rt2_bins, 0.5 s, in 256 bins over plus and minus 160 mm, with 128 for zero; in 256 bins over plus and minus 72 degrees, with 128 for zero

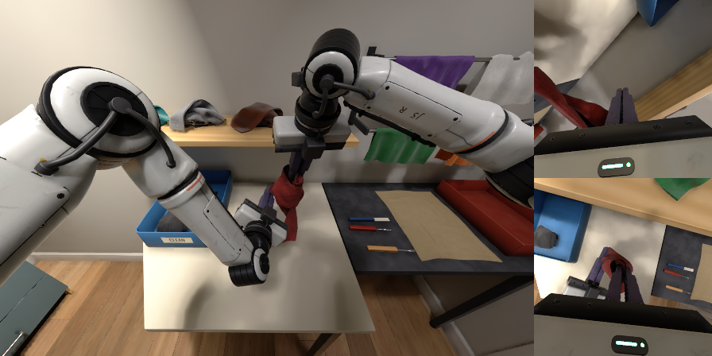R 514 -73 310, 37 3 -93, 9 -100 0, 8. L 571 -8 199, 97 -16 -16, 22 81 54, 3. Base. Head 0 38. Camera 157 0 576, 79 0 -61, 0 -100 0

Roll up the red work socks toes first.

0 125 126 137 128 128 127 241 128 128 128 128 128 128 255 128 128 128 128 128
